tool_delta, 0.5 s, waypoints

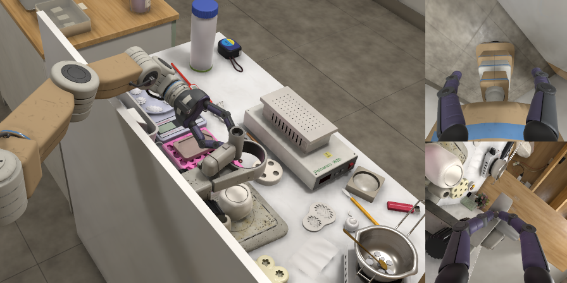R 90 799 815, 71 21 -67, 50 -82 28, 7, tips 0 -12 145, 0 11 146. L -492 749 786, 0 100 0, 98 0 -17, 126, tips 0 75 146, 0 -74 147. Camera 1010, 5 70 71, 100 -7 0

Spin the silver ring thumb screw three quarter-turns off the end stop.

R500501500505500460493t500516493i500476488 L500500500500500500500
